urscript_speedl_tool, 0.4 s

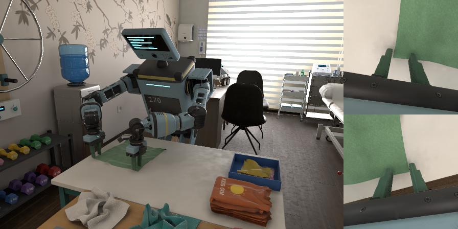R -402 596 1237, 4 100 1, -47 3 -88, 33. L -164 597 1112, -1 100 3, 46 -2 89, 33. Base. Camera 1420, 0 28 96, 100 -2 0

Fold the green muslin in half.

speedl(in_tool([-0.003, 0.005, 0.031, 0.00, 0.00, 0.00]), a=5) # right
rq_move(178) # right
speedl(in_tool([0.001, -0.002, 0.032, -0.01, -0.02, 0.00]), a=5) # left
rq_move(178) # left
set_base([0.000, 0.000, 0.000])
